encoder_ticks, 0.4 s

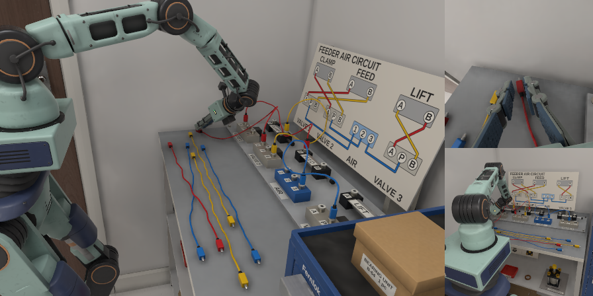R joints -17 73 2 65 54 69 45, 502 382 37, -40 68 -61, 87 50 0, 20. Torso joints 400. Base. Camera 272 -794 504, 23 87 -43, 97 -25 2
1852,2880,2066,2788,2662,2832,2560,20,400,0,0,2048

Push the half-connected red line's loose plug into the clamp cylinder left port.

1843,2897,2072,2785,2668,2813,2555,20,400,0,0,2048
